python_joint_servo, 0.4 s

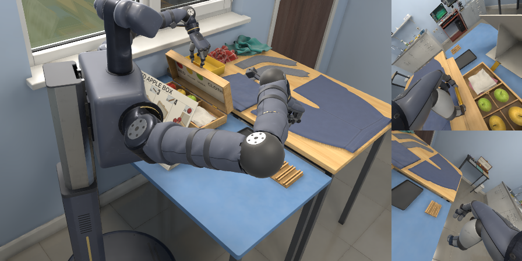R joints 129 56 -113 118 -94 64 -130, 508 -196 369, -1 0 -100, 97 24 0, 44, tips 15 18 125, 24 76 125, 6 76 125, -10 40 66, -21 39 60. L joints 78 71 -72 63 120 -88 -77, 515 492 245, -2 -1 -100, -35 94 -1, 28, tips 15 -17 124, 15 -77 125, 6 -45 63, -10 -42 56, -22 -42 51. Torso joints 699. Base. Camera -154 -977 1061, 34 72 -60, 92 -38 7
right.servo_j([2.256, 0.978, -1.972, 2.061, -1.636, 1.113, -2.268])
right.gripper.move(0.044)
right.move_thumb(0.015, 0.018, 0.125)
right.move_index(0.024, 0.076, 0.125)
right.move_middle(0.006, 0.076, 0.125)
right.move_ring(-0.010, 0.040, 0.066)
right.move_little(-0.021, 0.039, 0.060)
left.servo_j([1.357, 1.239, -1.249, 1.099, 2.097, -1.529, -1.349])
left.gripper.move(0.028)
left.move_thumb(0.015, -0.017, 0.124)
left.move_index(0.015, -0.077, 0.125)
left.move_middle(0.006, -0.045, 0.063)
left.move_ring(-0.010, -0.042, 0.056)
left.move_little(-0.022, -0.042, 0.051)
torso.move(0.699)
base.move(0.000, 0.000, 0.000)

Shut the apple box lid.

right.servo_j([2.257, 0.978, -1.972, 2.064, -1.637, 1.113, -2.265])
right.gripper.move(0.043)
right.move_thumb(0.015, 0.017, 0.125)
right.move_little(-0.021, 0.039, 0.059)
left.servo_j([1.349, 1.256, -1.246, 1.125, 2.103, -1.526, -1.340])
left.gripper.move(0.013)
left.move_thumb(0.016, -0.037, 0.120)
left.move_index(0.018, -0.055, 0.121)
left.move_middle(0.006, -0.044, 0.063)
left.move_ring(-0.011, -0.042, 0.057)
left.move_little(-0.021, -0.041, 0.052)
